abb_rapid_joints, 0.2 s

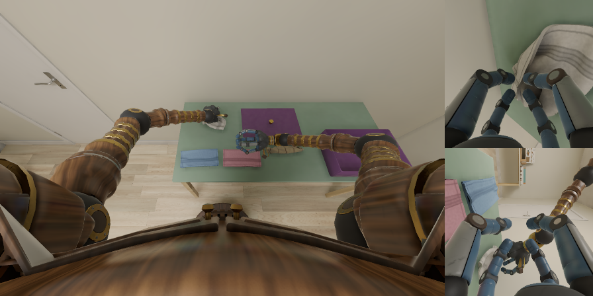R joints 53 65 -136 76 9 58 81, 567 -104 982, 0 100 -9, 71 6 70, 45, tips 0 -32 179, 32 0 179, 0 32 179, -32 0 179. L joints 21 63 -115 63 17 -40 134, 888 74 874, 69 -5 -72, -57 -66 -49, 29, tips 0 24 179, 24 0 178, 0 -24 178, -24 0 178. Torso joints 561. Base. Head 0 62. Camera 103 -2 1786, 46 0 -89, 0 -100 0
T_ROB_R: MoveAbsJ [53.2,65.1,-135.7,75.8,9.0,58.5,80.8], vmax, fine, tool0;
T_ROB_R: g_MoveTo 44.7;
T_ROB_R: Set_thumb [0.0,-32.0,178.5];
T_ROB_R: Set_index [32.4,0.4,179.2];
T_ROB_R: Set_middle [0.3,32.3,178.8];
T_ROB_R: Set_ring [-31.8,-0.3,179.3];
T_ROB_L: MoveAbsJ [20.6,62.6,-115.3,63.4,17.3,-39.7,133.9], vmax, fine, tool0;
T_ROB_L: g_MoveTo 29.1;
T_ROB_L: Set_thumb [0.0,24.5,178.6];
T_ROB_L: Set_index [23.8,0.0,178.4];
T_ROB_L: Set_middle [-0.3,-24.2,178.2];
T_ROB_L: Set_ring [-24.2,0.1,178.4];
Set_torso [560.7];
Set_base [0.0,0.0,0.0];
Set_head [0.0,62.1];

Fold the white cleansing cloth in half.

T_ROB_R: g_MoveTo 44.9;
T_ROB_R: Set_thumb [0.0,-32.1,178.5];
T_ROB_R: Set_index [32.6,0.4,179.1];
T_ROB_R: Set_middle [0.3,31.6,178.8];
T_ROB_R: Set_ring [-31.9,-0.3,179.3];
T_ROB_L: MoveAbsJ [19.7,63.2,-115.2,62.1,20.4,-38.8,132.0], vmax, fine, tool0;
T_ROB_L: g_MoveTo 29.3;
T_ROB_L: Set_thumb [0.0,24.7,179.3];
T_ROB_L: Set_index [24.7,0.0,179.2];
T_ROB_L: Set_middle [-0.3,-24.2,179.0];
T_ROB_L: Set_ring [-24.0,0.1,179.2];
Set_base [0.0,0.1,0.0];
Set_head [0.1,62.1];
